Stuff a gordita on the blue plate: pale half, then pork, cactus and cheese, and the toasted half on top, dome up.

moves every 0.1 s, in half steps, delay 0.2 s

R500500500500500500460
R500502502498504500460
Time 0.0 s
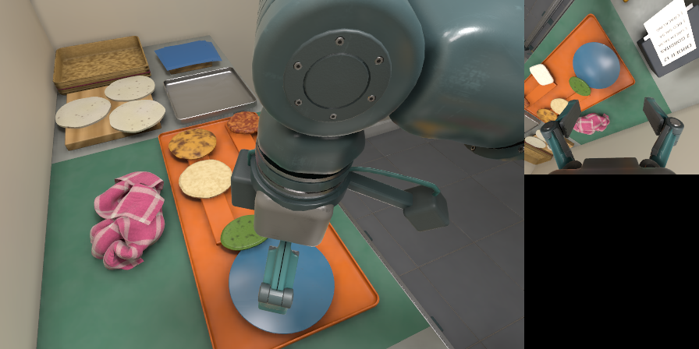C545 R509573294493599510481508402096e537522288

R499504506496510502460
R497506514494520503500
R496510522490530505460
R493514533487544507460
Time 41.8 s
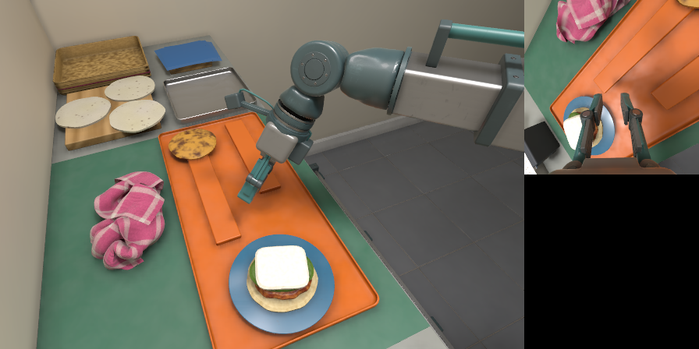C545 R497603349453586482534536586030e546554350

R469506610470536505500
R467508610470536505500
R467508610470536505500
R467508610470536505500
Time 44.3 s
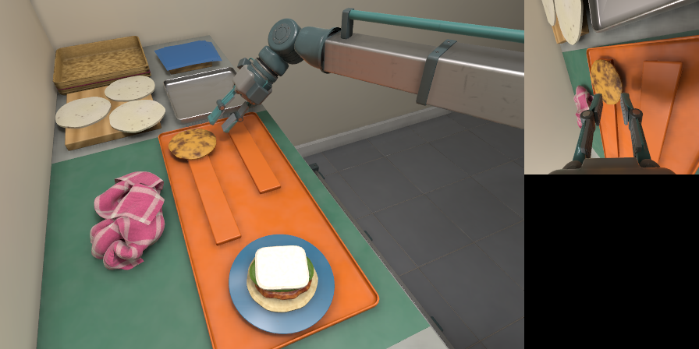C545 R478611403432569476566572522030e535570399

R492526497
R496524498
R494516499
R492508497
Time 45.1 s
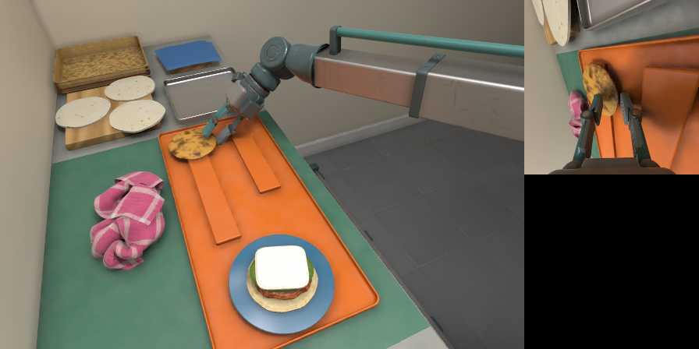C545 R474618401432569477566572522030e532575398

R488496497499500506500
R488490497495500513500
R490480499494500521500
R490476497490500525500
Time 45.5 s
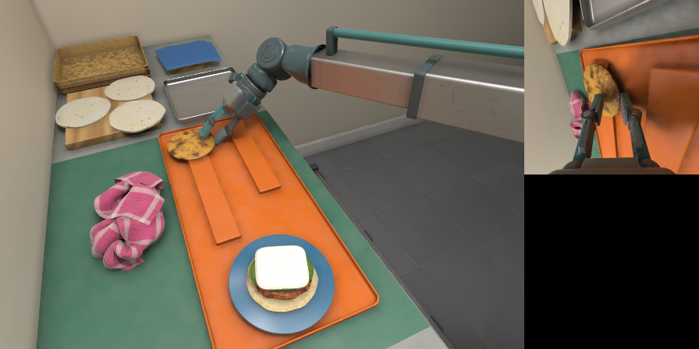C545 R472618401431568477565573522026e531575398

R489484495489500531500
R487492495487500535500
R485500495488500539500
R483502496488500539500
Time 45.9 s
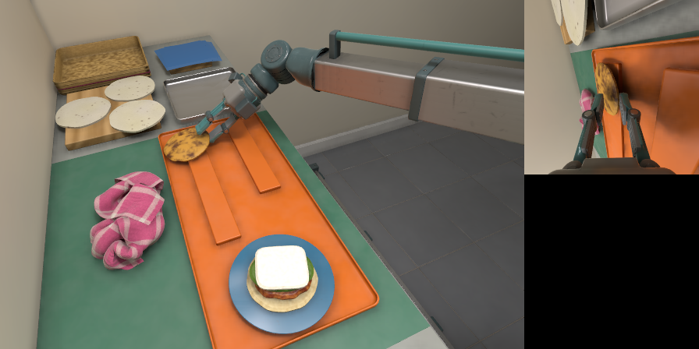C545 R470614400422556474554583518026e534580399

R485502495489502533500
R488502497492502525500
R494500499495502515500
hold
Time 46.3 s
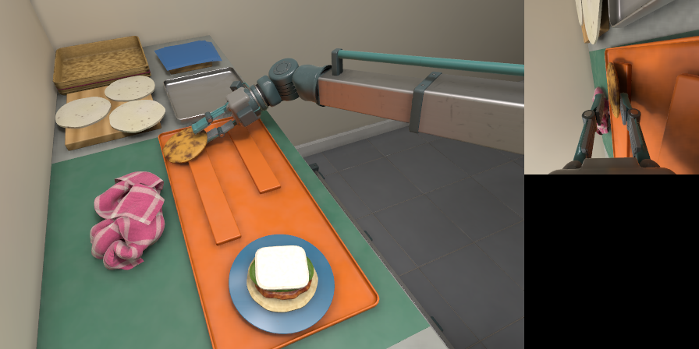C545 R468615399411536471534593511026e536589400

hold
hold
hold
R498500500500500500483
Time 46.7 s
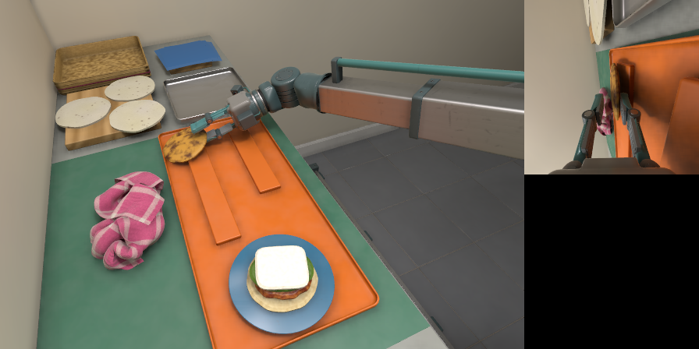C545 R467615399410533471531594510026e537591400

hold
hold
hold
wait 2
R500494500
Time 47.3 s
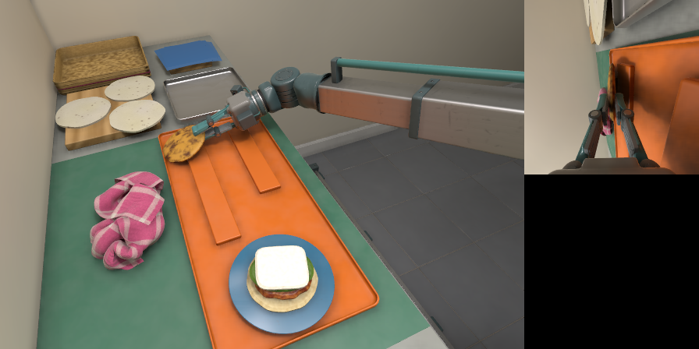C545 R467615399410533471531594510011e536590400

R502484500
R504472500498500502500
R506462499499500506500
R506452501497500510500
R506442503495500515500
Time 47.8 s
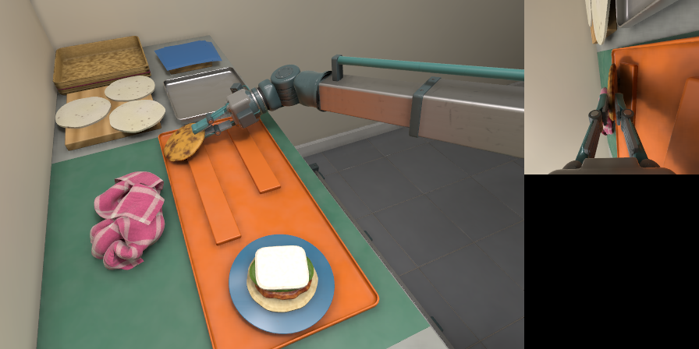C545 R468611399410532471530595510011e537588400

R506440503494500517500
R506446501496500517500
R506462501497500512500
hold
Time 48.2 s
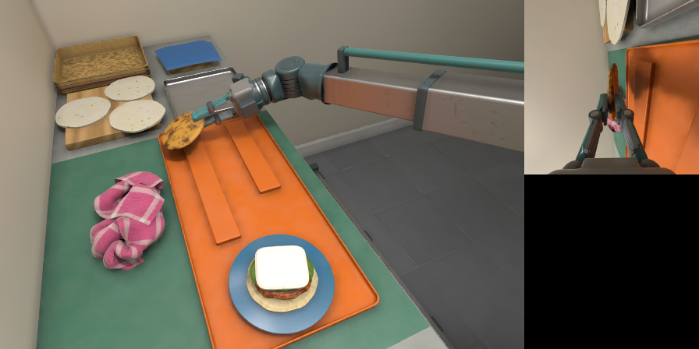C545 R469602400408524470523597507011e539584400

hold
R500498500
hold
hold
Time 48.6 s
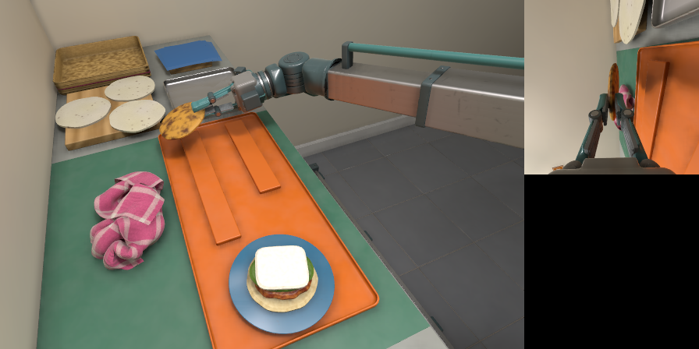C545 R469599400407521470520598507011e540583400

R508498483498498500500
R520498464498494500500
R536496438500492500500
R550496417500490500500
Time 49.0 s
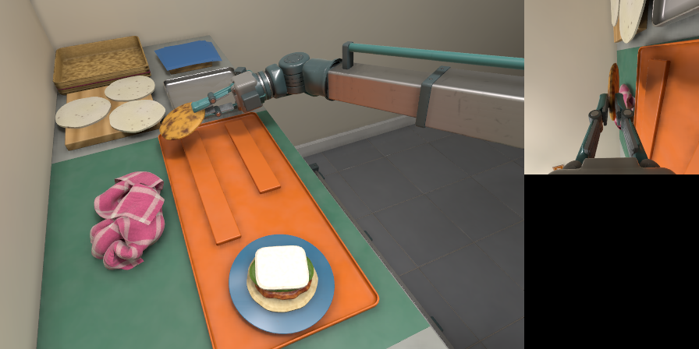C545 R471599396407521468520598506011e541583399

R558496402500488500500
R562496393500486500500
R564496393500486500500
R564496393500486500500
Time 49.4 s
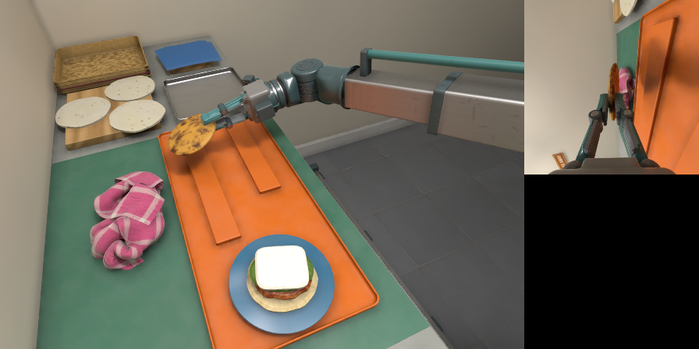C545 R480599381410521462519598508011e549582388

R565496391500486500500
R565494391500486500500
R565494391500486500500
R565496391500486500500
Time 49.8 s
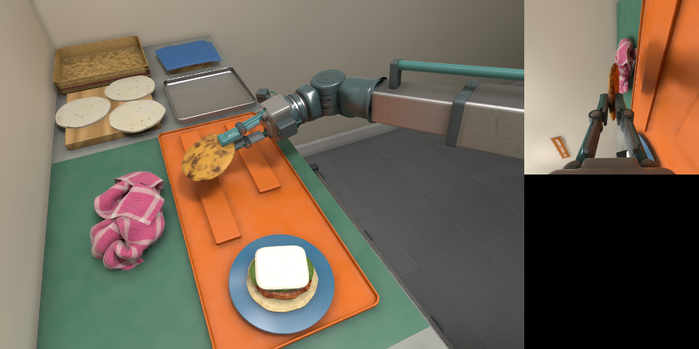C545 R491598363413521456519598510011e558581374

R563496391500486500500
R563496391500486500500
R563496391500486500500
R565496391500486498500
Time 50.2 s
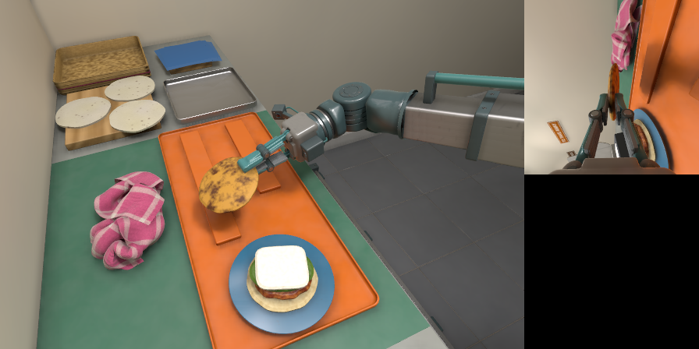C545 R500598347416521450518598511011e567580361

R565496391500486498500
R564496393500486500500
R559500404502486498500
R550506417502488498500
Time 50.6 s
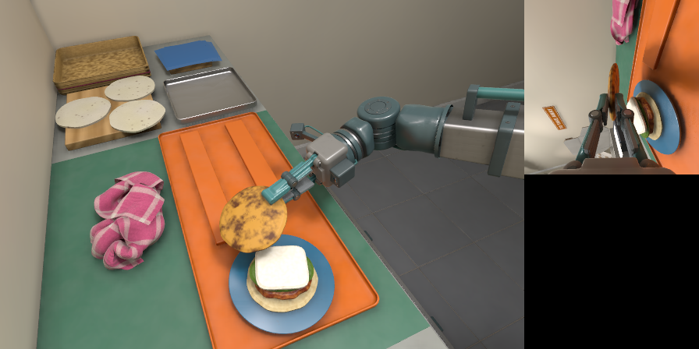C545 R512597327421522443518598513011e576578347

R535524446505492493500
R522538476505496493500
R514542495
R508536503
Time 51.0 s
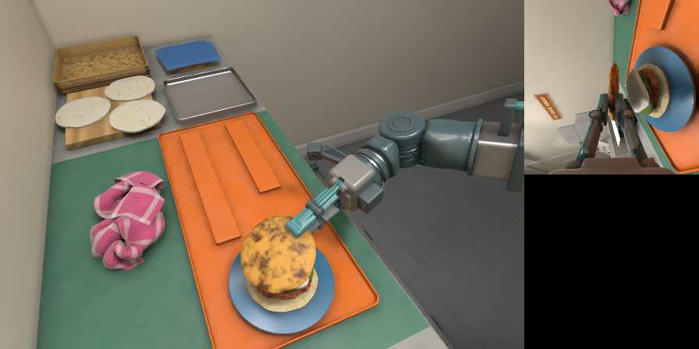C545 R518601318424526440520597516011e581579339

R506524503502500498500
R502512504502500498515
hold
hold
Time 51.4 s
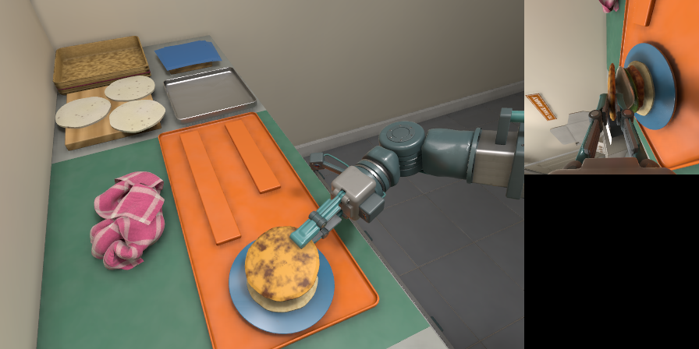C545 R519605319424527441521596517011e582582340

hold
hold
hold
hold
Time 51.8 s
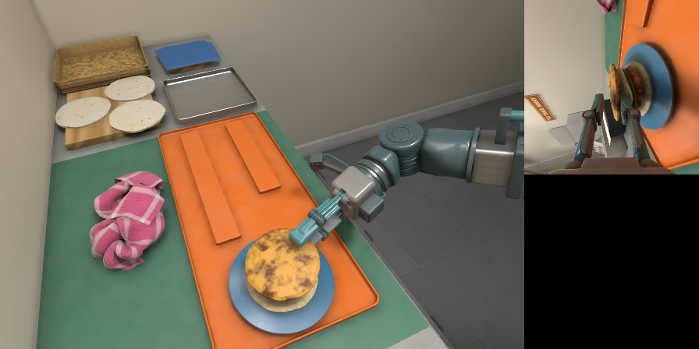C545 R519605319424528441522596517026e582582340

hold
R502500500504500496500
R502498500507500489500
R502498502514500482500
R504498504518500476500
R507500505518500478500
R511502509514500482500
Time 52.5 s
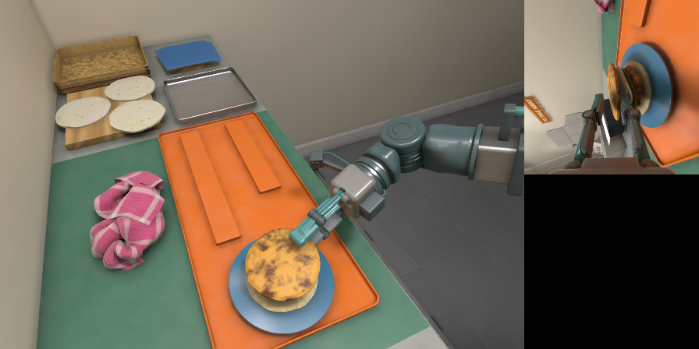C545 R519605319427537443529593523026e581577339

R518508514
R522510520
R528508523502500498500
R533502527
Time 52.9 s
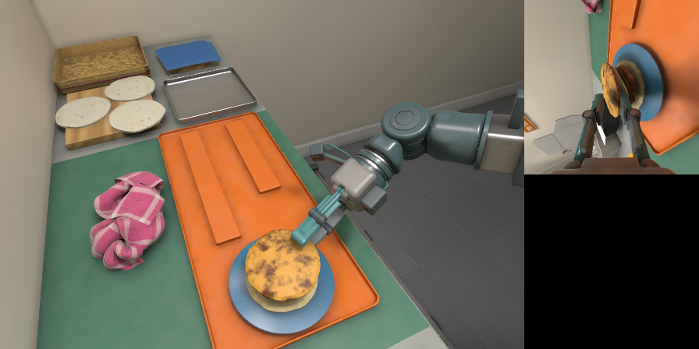C545 R521605321430546445536589529026e582574339

R535484529
R537466530500500500540
R537444530500500500540
R539430532500500500540
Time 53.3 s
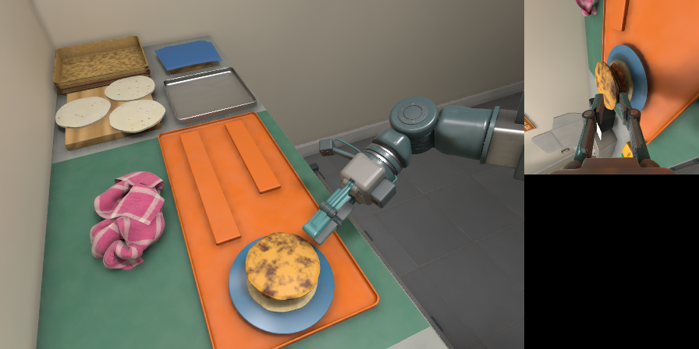C545 R527604326431547445537588529026e586572343

R544422534500500500539
R548422535
R541434532
R533448525
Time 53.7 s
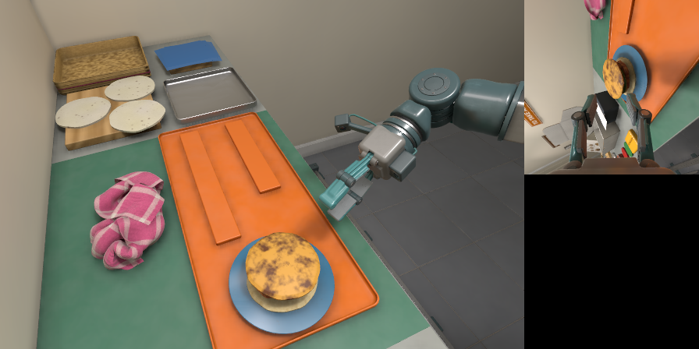C545 R533593331431547445537588529063e593562347

R520470516
R509484507
hold
hold
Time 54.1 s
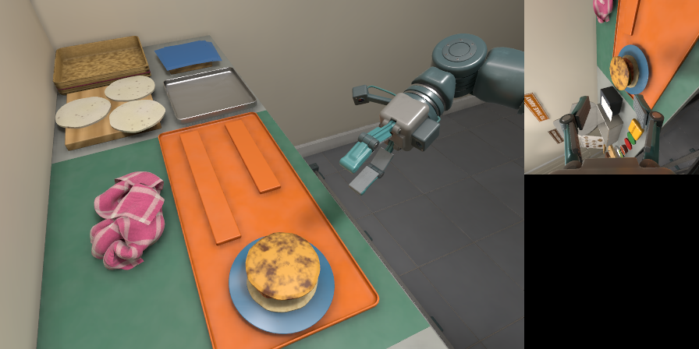C545 R538585335431547445537588529070e596557349

hold
hold
hold
hold
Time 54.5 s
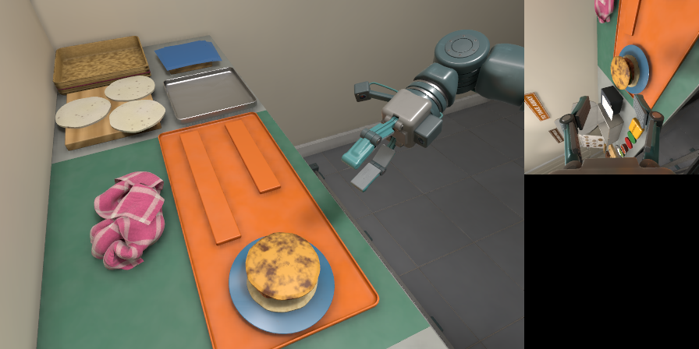C545 R538585335430547445537588529070e596557349

hold
hold
hold
hold
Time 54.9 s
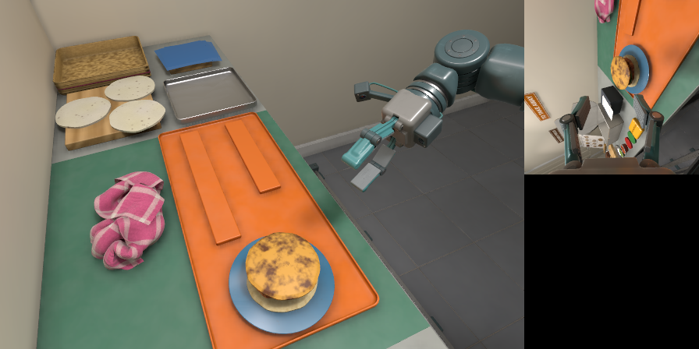C545 R538585335430547445537588529070e596557349

hold
hold
hold
hold
